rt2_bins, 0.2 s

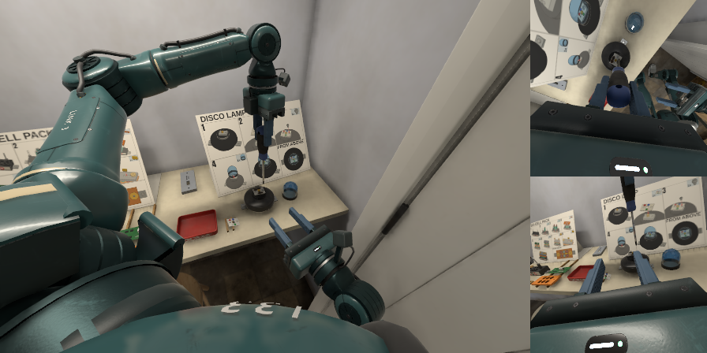R 345 154 140, 41 91 0, 91 -41 0, 50. L 463 293 262, -1 0 -100, -35 -94 1, 33. Base. Head 33 40. Camera 100 47 494, 64 42 -64, 55 -83 0

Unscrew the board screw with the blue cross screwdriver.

0 128 128 128 128 128 128 139 129 129 119 128 128 126 255 128 128 128 128 128
